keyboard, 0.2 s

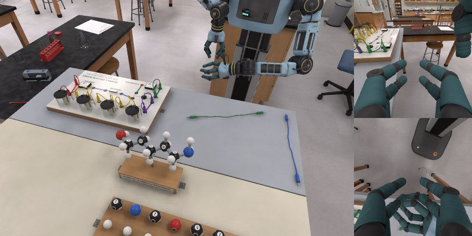R 204 579 1070, 1 100 5, 99 -1 -15, 25, tips 19 -20 131, 19 20 131, -19 20 131, -19 -21 131. L 155 635 991, -88 31 35, 37 1 93, 24, tips 19 20 131, 19 -20 131, -19 -20 131, -19 20 131. Base. Camera 1585, 1 70 71, 100 -2 0

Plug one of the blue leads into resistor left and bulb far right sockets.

R> x1 L> x1 B -51 -16 -5.5
